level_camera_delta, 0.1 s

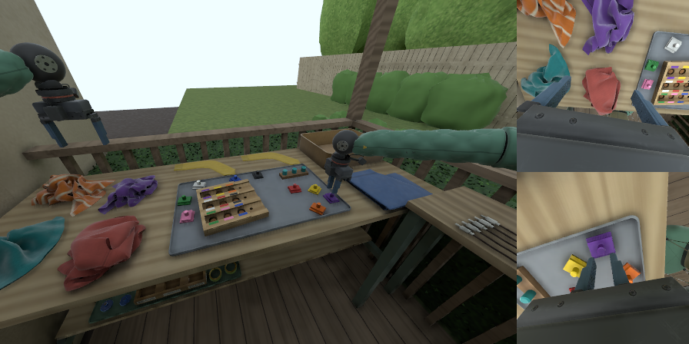R 316 447 587, 0 100 0, 23 0 -97, 26. L -552 207 514, 0 100 0, 99 0 16, 110. Camera 1314, 0 53 85, 100 0 0

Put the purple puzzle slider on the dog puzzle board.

R511507503501495500500 L500500500500500500500
